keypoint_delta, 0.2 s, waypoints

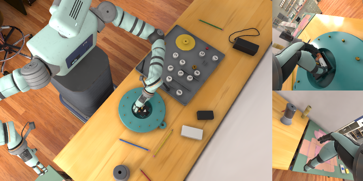R -387 936 83, 1 100 0, 54 -1 -84, 81, tips 13 -10 103, 18 89 104, 3 90 105. L 26 1158 393, 0 100 -1, 61 1 80, 47, tips 13 -9 104, 20 -69 105, 5 -68 105. Base. Camera 1198, 1 92 39, 100 -1 0

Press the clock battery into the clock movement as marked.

R500500500 L499505500492499488510499512t501490499i499506499m500506499 B500500500
